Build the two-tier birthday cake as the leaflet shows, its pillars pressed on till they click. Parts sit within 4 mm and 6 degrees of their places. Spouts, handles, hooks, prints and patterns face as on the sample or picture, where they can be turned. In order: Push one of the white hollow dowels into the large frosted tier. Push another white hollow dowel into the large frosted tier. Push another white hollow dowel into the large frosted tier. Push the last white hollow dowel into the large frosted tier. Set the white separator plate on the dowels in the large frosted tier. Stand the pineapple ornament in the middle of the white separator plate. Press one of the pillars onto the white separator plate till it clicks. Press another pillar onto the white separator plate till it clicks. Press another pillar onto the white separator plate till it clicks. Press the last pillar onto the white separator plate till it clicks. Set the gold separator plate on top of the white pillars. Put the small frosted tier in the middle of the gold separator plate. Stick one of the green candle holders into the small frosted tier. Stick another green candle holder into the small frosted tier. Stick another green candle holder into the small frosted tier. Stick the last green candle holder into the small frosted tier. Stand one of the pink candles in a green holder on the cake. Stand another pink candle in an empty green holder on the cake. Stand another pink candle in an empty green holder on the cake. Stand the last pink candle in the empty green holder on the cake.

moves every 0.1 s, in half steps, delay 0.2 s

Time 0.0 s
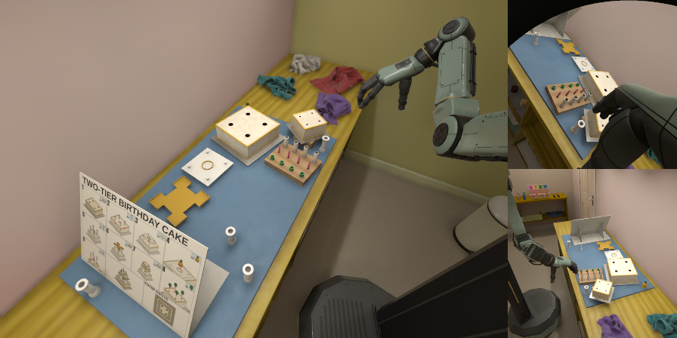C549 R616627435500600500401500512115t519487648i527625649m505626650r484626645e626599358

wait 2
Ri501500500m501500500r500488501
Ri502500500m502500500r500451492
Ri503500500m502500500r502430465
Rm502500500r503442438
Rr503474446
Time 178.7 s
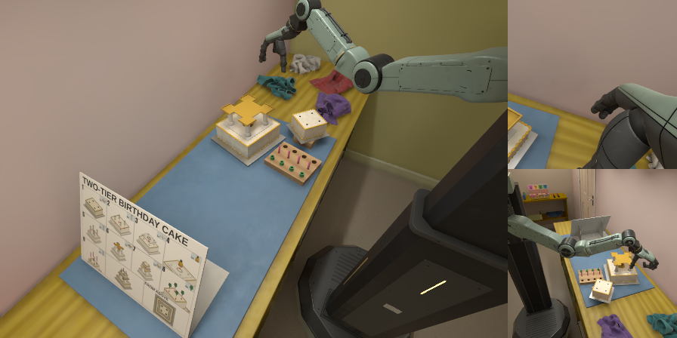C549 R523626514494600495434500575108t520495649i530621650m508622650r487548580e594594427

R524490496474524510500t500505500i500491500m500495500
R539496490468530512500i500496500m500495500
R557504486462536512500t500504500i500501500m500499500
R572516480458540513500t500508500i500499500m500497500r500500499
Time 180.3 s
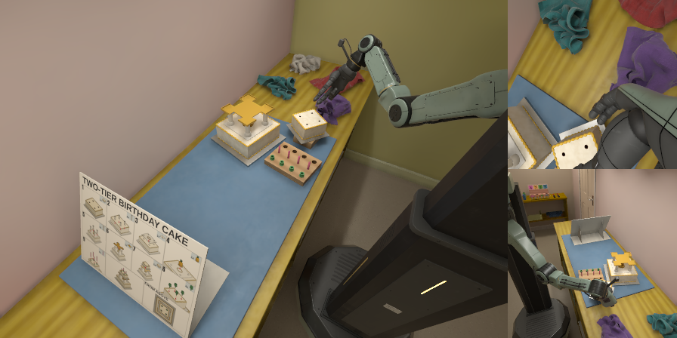C549 R578656491428544447509582556084t520505649i530608650m508608650r487548580e631623419

R530574459456534503500
R514554467464528500500
R502536476474520499500
R497520486483512500500
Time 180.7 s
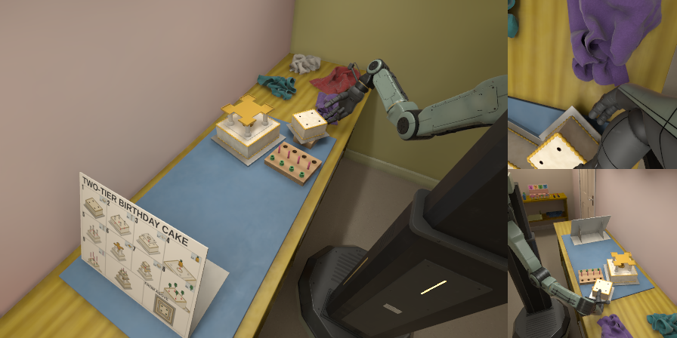C549 R586672482413525457518596521084t520505649i530608650m508608650r487548580e638631411

R497510491489508500500
R499504496
hold
hold
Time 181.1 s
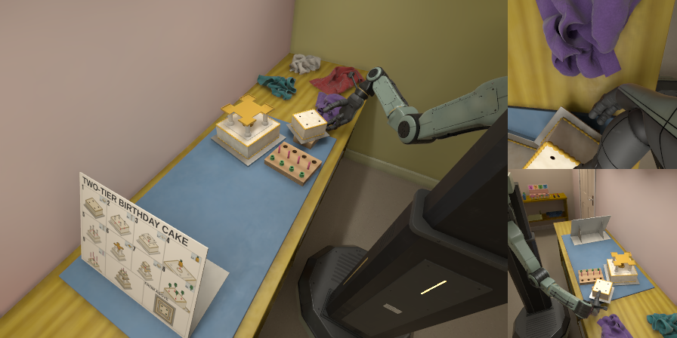C549 R586676479409521463519598508084t520505649i530608650m508608650r487548580e639633409

hold
R489502498499500503500
R476504494499500504500
R471504489498500507500
R471502489496500508500
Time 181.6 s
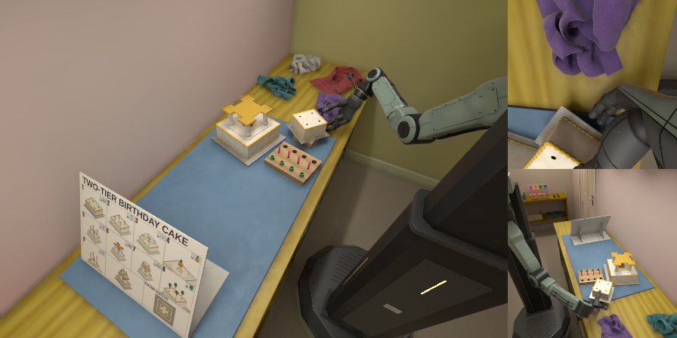C549 R584676479409520463518598508084t520505649i530608650m508608650r487548580e639633408

R478502491498500507500
R487500494498500505500
R495500498
hold
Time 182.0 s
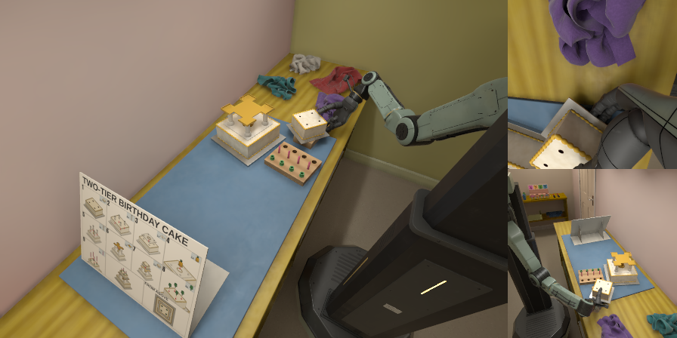C549 R578676477408514462513599506084t520505649i530608650m508608650r487548580e637634407

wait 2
Rt500503500i500498500m500497500
Rt500505500i500496500m500495500
Rm500495500
Rt500504500i500496500m500495500
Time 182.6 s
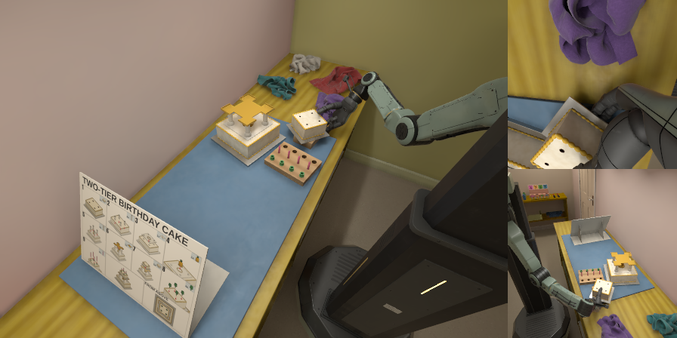C549 R578676477408514462513599505081t520506649i530607650m508606650r487548580e637634407

Rt500504500i500496500m501500500
Rt500504500i500496500m500501500
Rt500504500i500501500m500501500
Rt500504500
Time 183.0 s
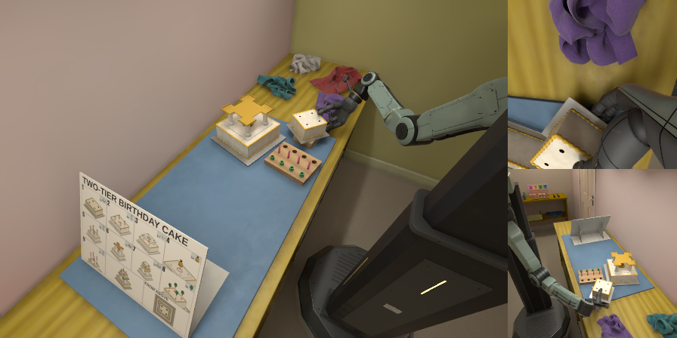C549 R578677477408514462513599505072t520512649i530603650m509603650r487548580e637634407

Rt500504500
Rt500503500
Rt500503500
Rt499503500
Rt499503500
Rt500503500
Rt500498500r500500499
Rt500502500i500498500m500497500
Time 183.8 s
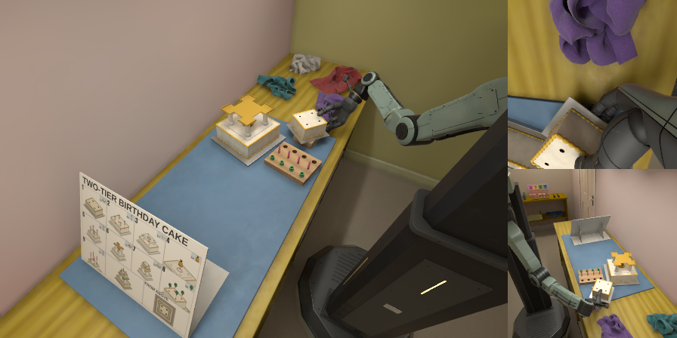C549 R578676477408514462513599505066t519519649i530604650m508604650r487548580e637634407

Rt501506499i500496500m500496499r500500496
Rt501509499i500495500m500495499
R503500503r500500496
R510500509t500508499i500495500m500494500r500500497
R513498512t500508499i500495500r500500497
R513498512r500500497
R509498507r500501497
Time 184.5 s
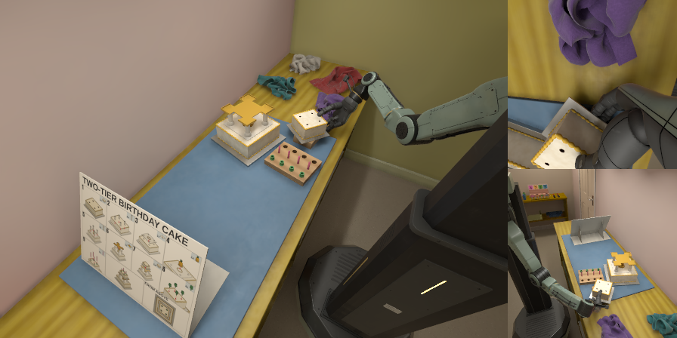C549 R579677478408514462512599505062t520521649i531602650m508602650r487549575e637633408

hold
Rr500501497
hold
R500500500m500494499r500501497
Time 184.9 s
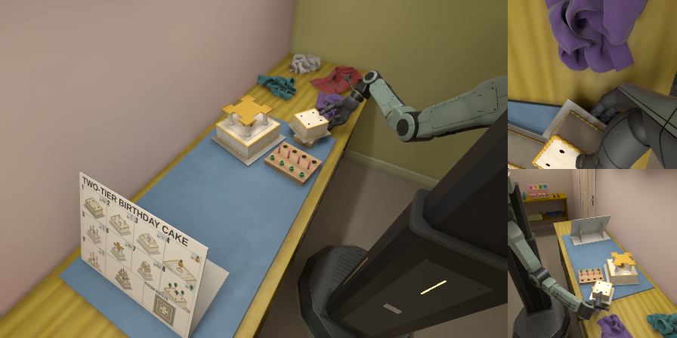C549 R580676479408513462512599505061t519522648i531602650m508602650r487549571e638632410

R501500504
R505498507
R507498508
hold
